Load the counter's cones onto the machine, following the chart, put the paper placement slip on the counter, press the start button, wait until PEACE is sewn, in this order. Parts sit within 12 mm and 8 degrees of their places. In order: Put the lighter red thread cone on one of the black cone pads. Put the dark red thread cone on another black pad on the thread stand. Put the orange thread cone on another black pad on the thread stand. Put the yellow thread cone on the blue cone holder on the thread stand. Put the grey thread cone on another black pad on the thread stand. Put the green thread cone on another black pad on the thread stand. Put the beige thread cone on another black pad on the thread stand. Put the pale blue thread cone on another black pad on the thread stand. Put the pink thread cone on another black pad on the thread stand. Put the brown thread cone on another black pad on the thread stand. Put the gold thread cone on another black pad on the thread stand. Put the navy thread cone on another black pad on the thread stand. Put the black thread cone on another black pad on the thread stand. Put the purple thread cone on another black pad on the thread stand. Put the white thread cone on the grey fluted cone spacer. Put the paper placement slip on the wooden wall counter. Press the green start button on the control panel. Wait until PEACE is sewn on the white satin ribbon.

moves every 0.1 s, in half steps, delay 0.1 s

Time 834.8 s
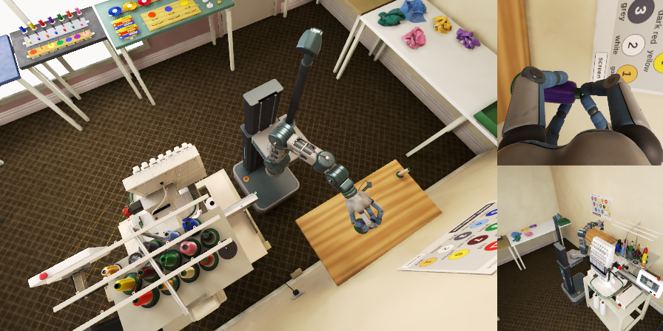C568 R629752283561533429461434436037t500458657i514500651m500514650r464500657e536736379

R388440461504524500500i498497499m498498499r519497493
R387444463504526500500i498497499m498498499r519497493
R386446466503526501500i498497499m498498499r519497493e485500505
R383446468503526501500i498497499m498498499r519497493
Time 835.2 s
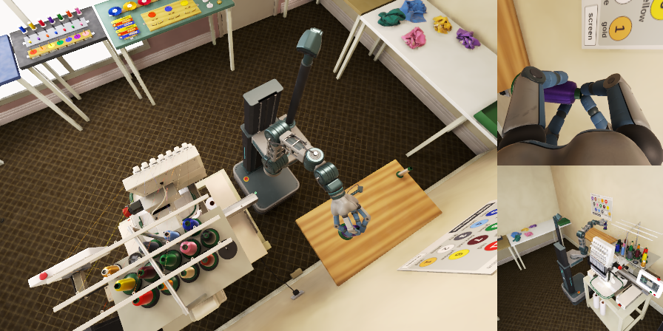C568 R605739275548536420451436441037t500458657i514500651m500514650r464500657e532736382

R380446471502526499500i498497499m498498499r520497493
R381450473502528499500i498497499m498498499r520496493
R382454475502528499500i498497499m498498499r520496493
R379456479502530499500i498497499m498498499r519496493
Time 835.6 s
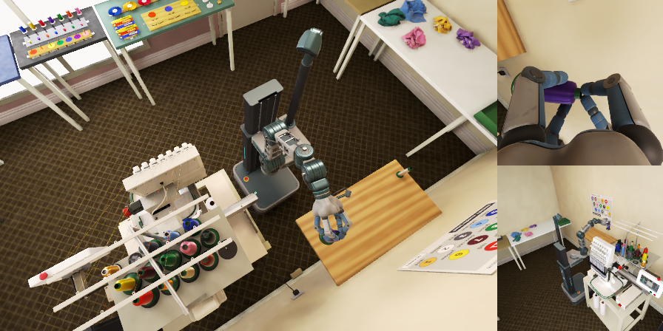C568 R579728269533538413440437450037t500458657i515500651m500514650r464500657e530736383

R376458482502530499500i498497499m498498499r519496493
R377460484499532498500i498497499m498498499r520496493
R375462483499532498500i498497499m498498499r520496493
R374466486499532498500i498497499m498498499r520496493
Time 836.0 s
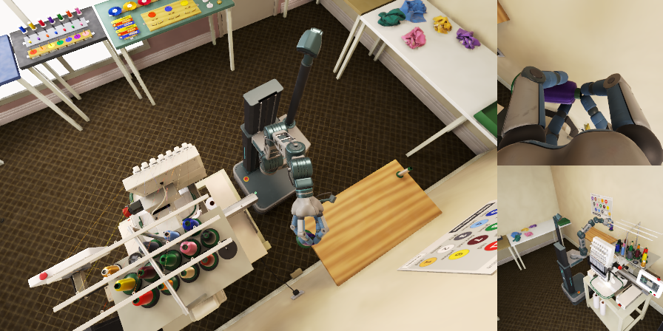C568 R552720264514538409430438463037t500458657i515500651m500514650r464500657e530736381

R372470487499534498500i498496499m498498500r520496493
R373472488497534499500i498496499m498498500r520496493
R373478488496534500500i498496499m498498499r520496493
R370482488495536498500i498496499m498498499r520496493
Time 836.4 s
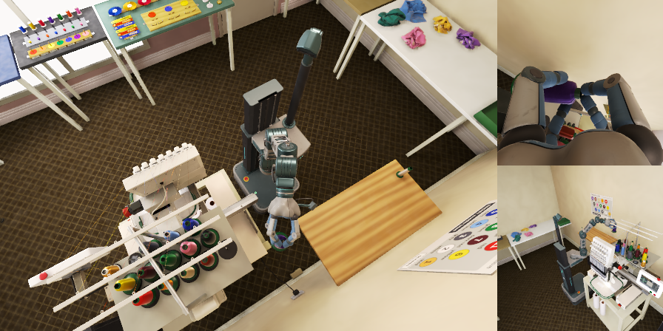C568 R525713262493538408423439481037t500458657i515500651m500514650r464500657e530737374

R369486490495536498500i498496499m498498499r520496493
R374492490496534500500i498496499m498498499r519496493
R384498492496530502500i498496499m498498499r519496493
R401502494496526502500i498496499m498498499r519496493
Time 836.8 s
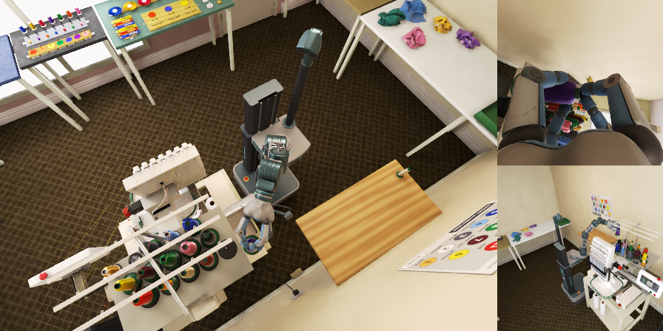C568 R501710260473536410420440500037t500458657i515500651m500514650r464500657e529738366

R424504496496520502500i498496499m498498499r519496493
R446504496496516502500i498496499m498498499r519495493
R466502499498510501500i498496499m498498499r519495493
Ri498496499m498498499r519495493
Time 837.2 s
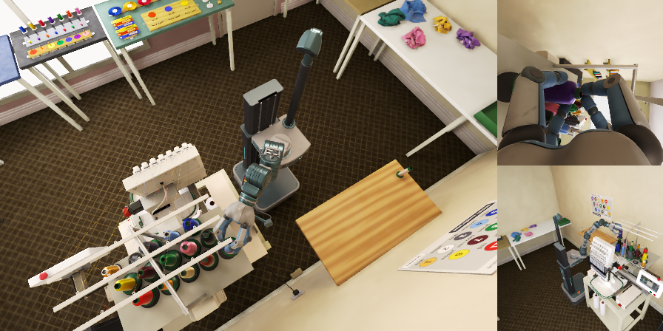C568 R479711259457533416422439515037t500458657i515500651m500514650r464500657e526740360

R498500501i498496499m498498499r519495493
Ri498496499m498498499r519495493
Ri498496499m498498499r519495493
R500500500i498496499m498498499r519495493
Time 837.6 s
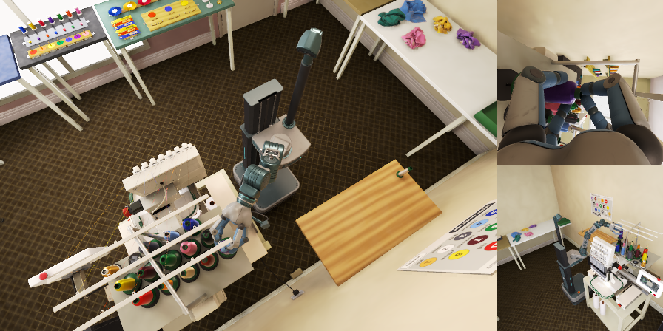C568 R478711259456533417422439517037t500458657i515500651m500514650r464500657e526740359

R496504502i498495499m498498499r519495493
R495510503i498495499m498498499r519495493
R496516502i498495499m498498499r519495493
R500522500i498495499m498498499r519495493
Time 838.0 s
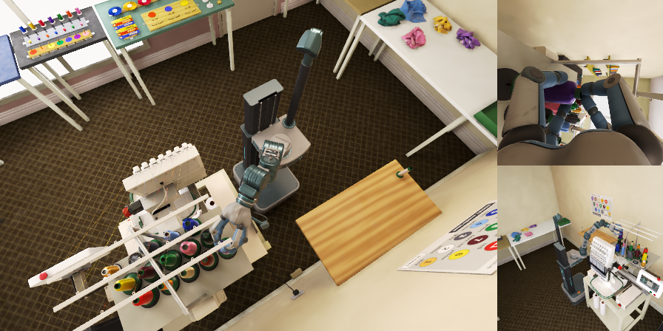C568 R477712259456533417423439517037t500458657i515500651m500514650r464500657e525739361

R503530501i498495499m497498499r519495493e490494532
R501536502i498495499m497498499r519495493
R499538503i498495499m497498499r519495493
R500540500i498495499m497498498r519495493
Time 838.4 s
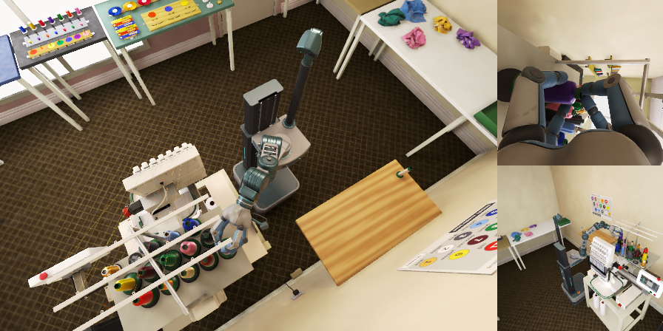C568 R477718259456533417423439517037t500458657i515500651m500514650r464500657e524738368

R502540499i499495499m497498498r519494493
R500536500i499495499m497498499r519494493
R501532502i498495499m497499499r519494493
R501526502i498495499m497499499r519494493
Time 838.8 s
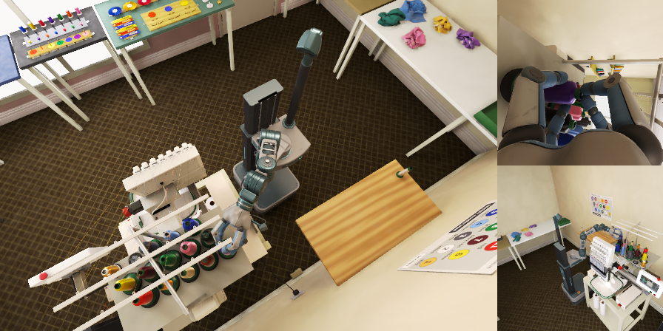C568 R477726259456533417423439517037t500458657i515500651m500514650r464500657e523737374

R500516500i498495500m497499499r519494493
R500508500i499495500m497498499r519494493
R502504499i499495499m497498499r519494493
Ri498495499m497498499r519494493
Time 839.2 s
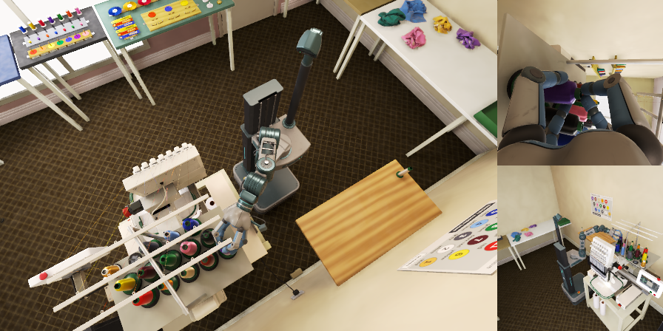C568 R477730259456533417423439517038t500458657i515500651m500515650r464500657e523737376

Ri498495499m497499499r519494493
Ri498494500m497499500r519494494
Ri498494500m497499500r519494494
Rt500507499i499497500m499499500r510497497
Rt500501500i500500499m500500499r500500499
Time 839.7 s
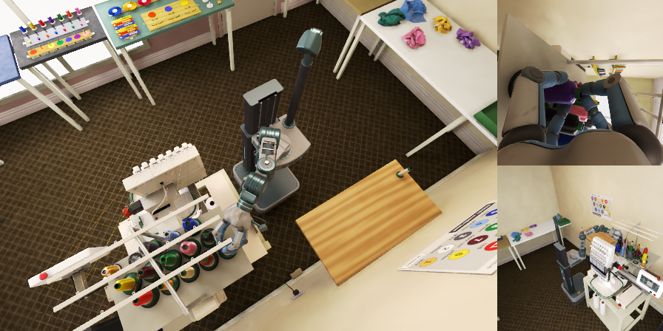C568 R477730259456533417423439517038t500458657i515500651m500515650r464500657e523737376

Rt500498500i502500500m500502500r498500500
Rt500496500i504500500m500504500r496500500
Rt500491499i520500503m500519504r490500500
R497502499t500490500i526500505m500526506r488500500
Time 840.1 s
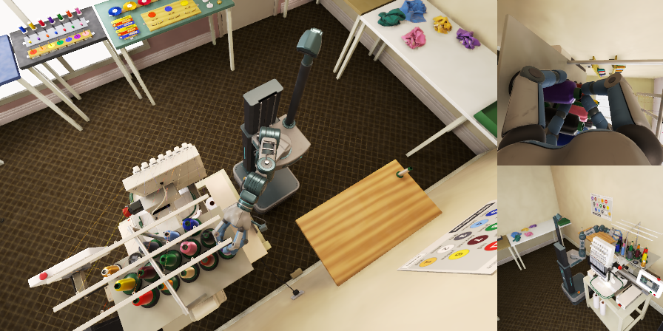C568 R477730259456533417422439517042t500455657i517500651m500516650r462500657e523737376

Ri525500505m500525506r491500500
Rt500501500i517500503m500517504r496500500
Rt500506500i509500502m500510502
Ri505500501r501500500
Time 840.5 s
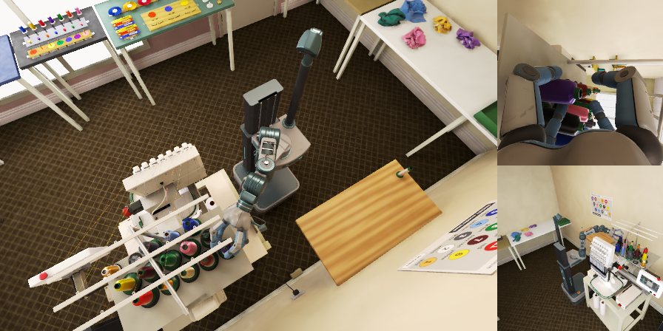C568 R477731259456533417422439517077t500446657i543500656m500542656r451500657e522737376

Rm500503501
Rm500502501
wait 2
Ri501500500
hold
R500496500
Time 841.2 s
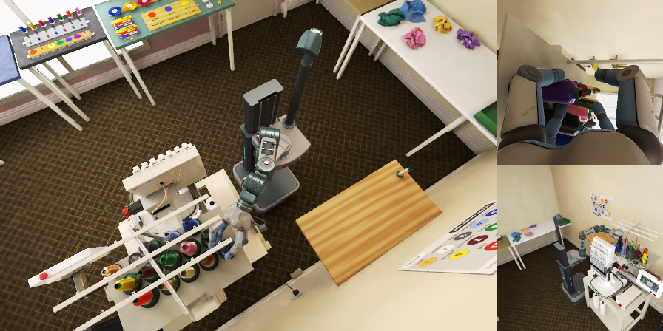C568 R477731259456533417422439517077t500452657i547500657m500548658r452500657e522737376

R501486502
R501470502
R502446499
R507434501
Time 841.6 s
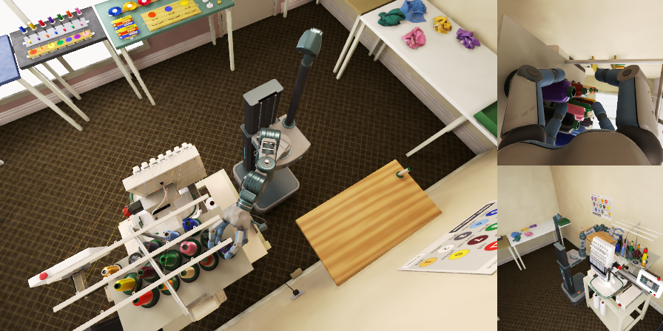C568 R477728259456533417422439517077t500452657i548500657m500548658r452500657e523737375

R529454512500494500500
R553480525500488500500
R574490534500482500500
R592494536500478500500
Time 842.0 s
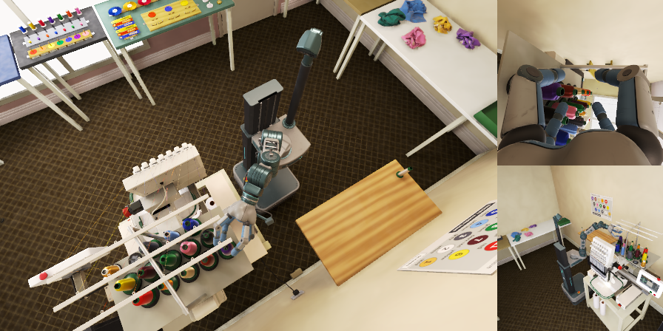C568 R485718262461533414422439512077t500452657i548500657m500548658r452500657e525737373

R609498534502472499500
R622500537502468499500
R625504535503468501500
R628510531503466501500
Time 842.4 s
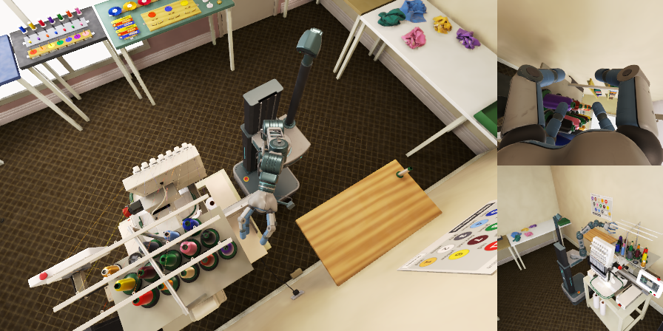C568 R508718270479533408421439496077t500452657i548500657m500548658r452500657e527737386

R630514526504464500500
R628518522504464500500t500507501i493500501m500493500r506500501e485506523
R627522521503464501500t500511501i489500501m500488500r511500501
R630526521503464501500t500512500i488500500m500488500r511500500
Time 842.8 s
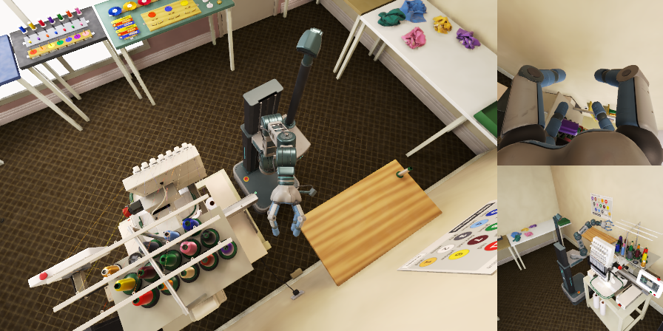C568 R536721275502535406425439475071t500455658i545500658m500545658r454500657e527738394

R629526524503466501500t500503499i495500499m500495499r504500499
R629528524503466501500t500508498i488500497m500488497r512500497
R627530525503466501500t500504499i495500499m500495499r505500499
R624532527501466502500t500509498i488500497m500489497r512500497
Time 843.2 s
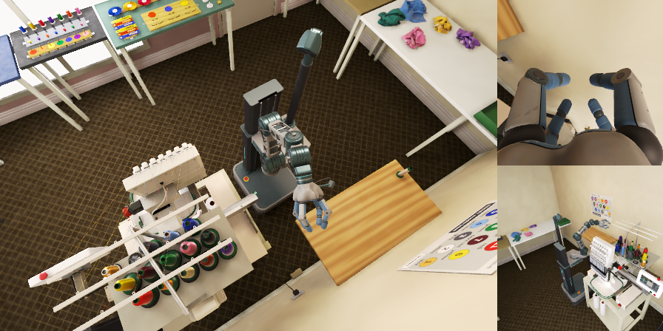C568 R564727280524537410434438457049t500465657i534500656m500533656r466500656e525739396

R625534529501466502500t500499501i502500501m500502501r498500501
R624536531501468502500t500497502i505500502m500505502r496500502
R623538534500468500500t500495501i507500502
R622538537500468500500t500498500m500504501e500498478
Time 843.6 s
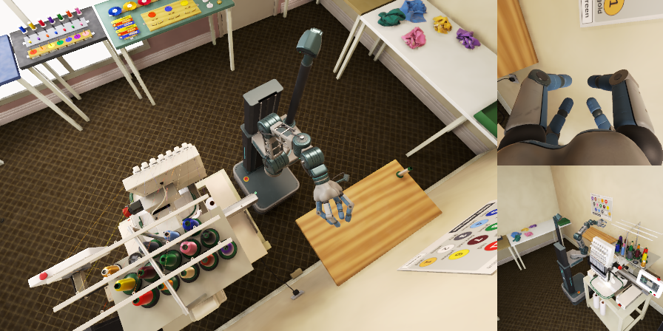C568 R591734286544537418447438443047t500466658i533500657m500533657r467500657e525740394

R621540539500470500500e504496473
R619540540498470501500
R619542545498472501500
R616542547498472501500
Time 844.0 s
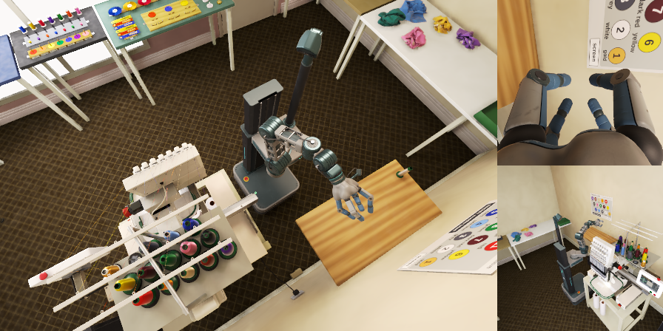C568 R617743295560537429460437433051t500465657i535500657m500535657r465500658e526739389

R616542551497472499500
R614544552499474498500
R613544555499476498500
R612546557497476499500
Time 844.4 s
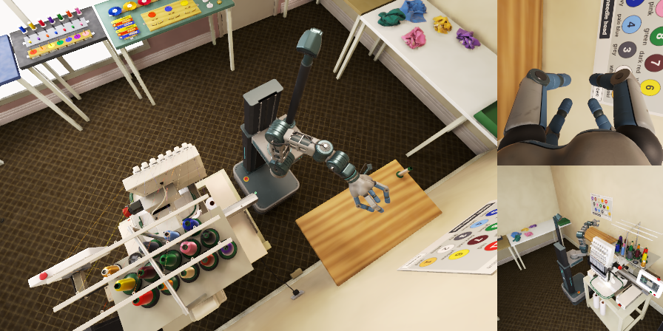C568 R641752306573536441473436428051t500465657i535500657m500535657r465500658e533738383

R610546561496476497500
R606546563496476497500
R605548565496478497500
R604548568497478495500
